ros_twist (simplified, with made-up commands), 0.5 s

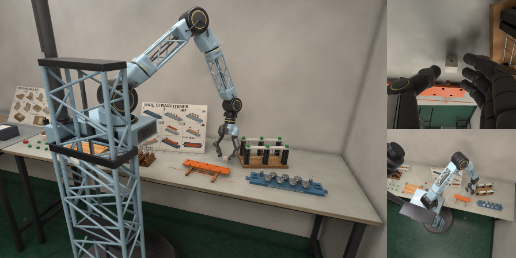R 455 -382 52, -27 -2 -96, 7 -100 0, 41, tips 0 -33 176, 30 31 178, 0 31 178, -30 31 178. Base. Camera -694 -687 653, 85 38 -36, 41 -91 2

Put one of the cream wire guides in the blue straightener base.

twist: {linear: {x: 0.000, y: -0.001, z: -0.024}, angular: {x: 0.00, y: 0.00, z: 0.00}}
gripper: {position: 0.025}
thumb: {thumb_x: 0.000, thumb_y: 0.009, thumb_z: 0.000}
index: {index_x: 0.000, index_y: -0.013, index_z: 0.000}
middle: {middle_x: 0.000, middle_y: -0.010, middle_z: 0.000}
ring: {ring_x: 0.000, ring_y: -0.010, ring_z: 0.000}
cmd_vel: {linear: {x: 0.000, y: 0.000}, angular: {z: 0.000}}
